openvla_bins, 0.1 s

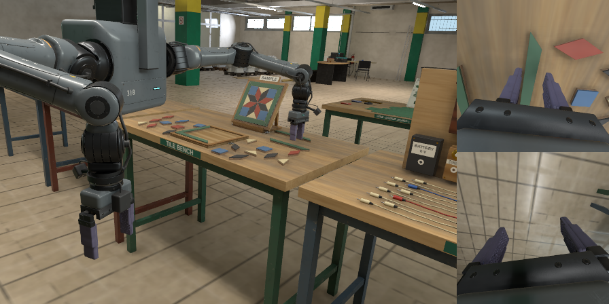R -247 183 736, -5 95 30, 41 -25 87, 94. L 313 -69 1618, -5 95 29, -74 16 -65, 40. Base. Camera 460, 5 -95 -30

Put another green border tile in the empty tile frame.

128 128 128 128 128 128 255 128 136 131 128 128 128 107 128 128 128
